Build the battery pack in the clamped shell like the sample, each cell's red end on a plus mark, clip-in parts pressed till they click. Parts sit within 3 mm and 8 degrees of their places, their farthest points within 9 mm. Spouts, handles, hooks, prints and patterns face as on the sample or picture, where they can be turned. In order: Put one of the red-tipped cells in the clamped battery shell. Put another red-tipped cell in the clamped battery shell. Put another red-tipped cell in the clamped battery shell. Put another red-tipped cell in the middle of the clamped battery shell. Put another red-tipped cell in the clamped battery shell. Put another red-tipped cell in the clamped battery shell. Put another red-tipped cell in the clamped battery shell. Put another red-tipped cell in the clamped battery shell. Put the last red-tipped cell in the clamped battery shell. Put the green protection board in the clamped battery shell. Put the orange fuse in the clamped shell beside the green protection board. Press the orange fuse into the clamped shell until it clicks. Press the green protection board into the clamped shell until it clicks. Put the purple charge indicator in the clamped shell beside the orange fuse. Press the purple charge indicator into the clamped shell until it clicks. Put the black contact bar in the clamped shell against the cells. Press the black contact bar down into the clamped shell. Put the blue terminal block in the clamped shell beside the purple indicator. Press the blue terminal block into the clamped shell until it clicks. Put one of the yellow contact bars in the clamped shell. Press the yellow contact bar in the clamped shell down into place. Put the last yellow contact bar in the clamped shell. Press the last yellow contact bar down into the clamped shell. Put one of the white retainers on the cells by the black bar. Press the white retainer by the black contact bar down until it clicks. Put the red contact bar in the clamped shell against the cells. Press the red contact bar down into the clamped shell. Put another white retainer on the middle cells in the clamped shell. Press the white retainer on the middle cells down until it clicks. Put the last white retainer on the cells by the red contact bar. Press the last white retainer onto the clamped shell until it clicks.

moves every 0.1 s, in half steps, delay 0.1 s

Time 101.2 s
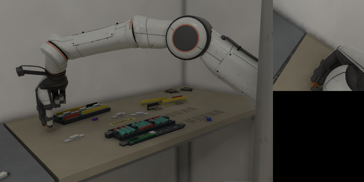C512 R416577491499600500449499586009t521550676i534579678m509581678r486558587l470557579e531508421

R543476496500498500500
R567490495
R589496491501498502500
R600498487502496501500
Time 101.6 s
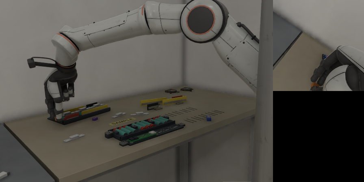C512 R427573490499600501448499585009t521550676i534579678m509581678r486558587l470557579e540498418

R605498488502496501500
R607498490502498499500
R605500490501498498500
R605500490501496498500
